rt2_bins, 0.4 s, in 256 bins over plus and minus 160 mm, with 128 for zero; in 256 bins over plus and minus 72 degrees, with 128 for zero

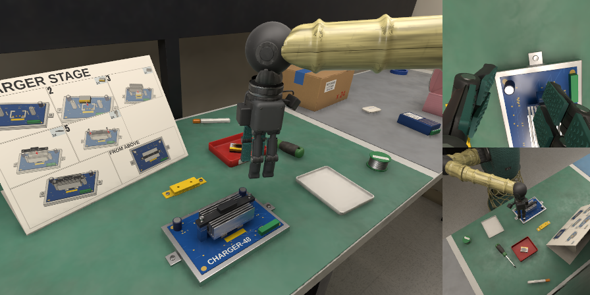R 768 -105 115, 0 1 -100, -98 20 0, 53. Base. Camera 341 162 440, 79 -34 -51, -38 -92 3

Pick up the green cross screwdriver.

0 172 60 129 128 128 88 133 128 128 128
